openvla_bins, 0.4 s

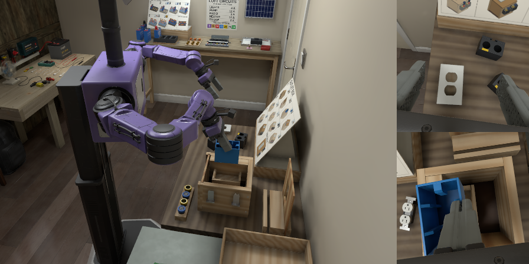R 110 58 1187, 49 77 41, -13 53 -84, 2. L 102 -207 1626, 61 74 27, -27 52 -81, 94. Base. Camera 934, 1 -84 -54

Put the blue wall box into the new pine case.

128 138 132 128 131 130 0 128 128 128 128 128 128 255 128 128 128
